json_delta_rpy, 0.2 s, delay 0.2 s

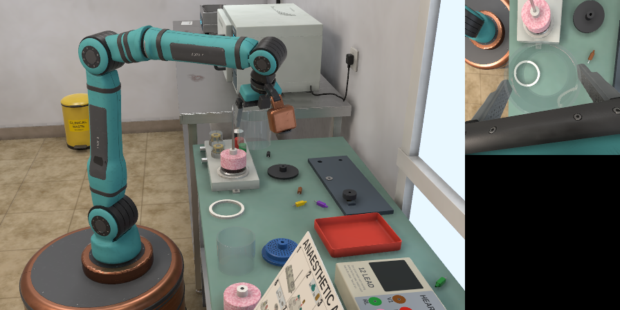R 574 -116 288, -18 32 -93, 88 48 0, 100. Base. Camera 685 -1605 849, -11 90 -41, 99 11 -1

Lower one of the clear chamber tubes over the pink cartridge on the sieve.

{"arm": {"position": {"x": -17.8, "y": 32.4, "z": 29.7}, "rotation": {"roll": -0.3, "pitch": -0.1, "yaw": -1.1}, "grip": 0.88}}
